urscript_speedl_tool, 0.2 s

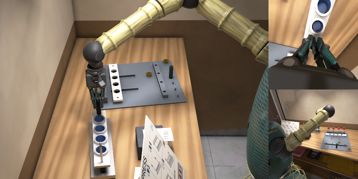R -167 953 1235, 0 100 -5, -99 -1 -12, 16. Base. Camera 1088, -1 59 81, 100 2 0

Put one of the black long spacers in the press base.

speedl(in_tool([0.000, 0.000, 0.000, 0.00, 0.00, 0.00]), a=5)
rq_move(187)
set_base([0.000, 0.000, 0.00])
